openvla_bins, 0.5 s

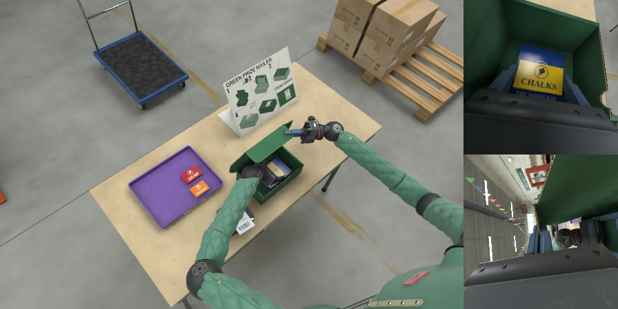R 234 -90 1437, -99 5 -12, -8 49 87, 2. L 198 77 1582, 56 -6 83, 66 65 -39, 89. Base. Camera 1393, 3 -54 -84

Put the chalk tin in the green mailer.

126 132 138 180 90 154 0 128 128 128 128 128 128 183 128 128 128
